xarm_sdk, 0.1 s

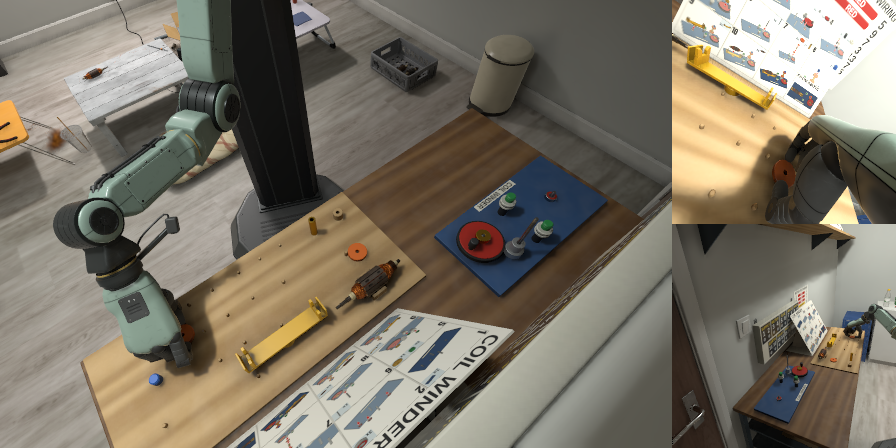R 645 -227 11, 0 0 -100, 98 21 0, 19, tips 23 29 128, 23 82 130, 8 52 87, -13 49 77. Base. Camera 902 35 673, -54 9 -84, 23 97 -5
arm.set_servo_cartesian([644.8, -227.1, 11.3, -179.9, -0.1, 102.0])
arm.set_gripper_position(140)
arm.move_thumb(22.6, 28.9, 128.3)
arm.move_index(22.9, 82.0, 130.2)
arm.move_middle(8.3, 51.9, 86.9)
arm.move_ring(-13.4, 48.6, 77.2)
base.move(0.0, 0.0, 0.0)

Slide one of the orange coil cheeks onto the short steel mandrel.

arm.set_servo_cartesian([645.6, -219.6, 31.3, -180.0, 0.0, 101.9])
arm.set_gripper_position(107)
arm.move_thumb(22.5, 31.1, 127.3)
arm.move_index(23.2, 78.6, 129.1)
arm.move_middle(8.2, 51.9, 83.0)
arm.move_ring(-13.4, 48.6, 73.9)
base.move(0.1, 0.0, 0.0)
